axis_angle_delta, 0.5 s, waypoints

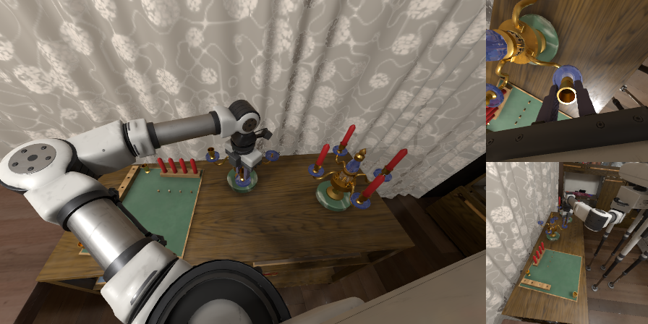R 613 -135 983, 5 -1 -100, -88 -48 -4, 26. Base. Camera 246 -23 1444, 66 -20 -73, -29 -96 0

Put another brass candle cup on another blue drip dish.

position: 0.0 0.0 -1.1; gripper: 0.0
base: 0.0 0.0 0.0
